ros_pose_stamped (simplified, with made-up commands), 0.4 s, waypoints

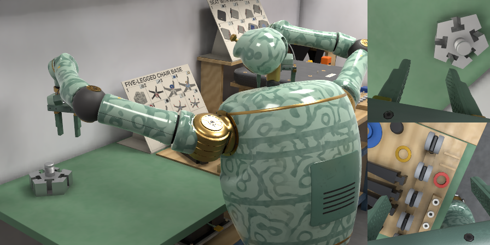R 477 -329 274, 18 -14 -97, -64 -77 0, 110. L 599 436 201, 0 -2 -100, 76 65 -1, 50. Base. Camera -883 977 758, 79 -52 -32, -55 -83 0
right_pose: {position: {x: 0.4769, y: -0.3294, z: 0.2736}, orientation: {x: 0.934, y: -0.338, z: 0.109, w: 0.038}}
right_gripper: {position: 0.1100}
left_pose: {position: {x: 0.5994, y: 0.4358, z: 0.2011}, orientation: {x: 0.419, y: 0.908, z: -0.006, w: 0.005}}
left_gripper: {position: 0.0500}
base: {forward: 0.0000, left: 0.0000, turn_left: 0.000}

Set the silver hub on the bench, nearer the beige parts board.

right_pose: {position: {x: 0.4769, y: -0.3296, z: 0.2736}, orientation: {x: 0.935, y: -0.336, z: 0.108, w: 0.039}}
left_pose: {position: {x: 0.6214, y: 0.5091, z: 0.1671}, orientation: {x: 0.281, y: 0.960, z: -0.002, w: 0.005}}
base: {forward: -0.0001, left: 0.0004, turn_left: 0.000}
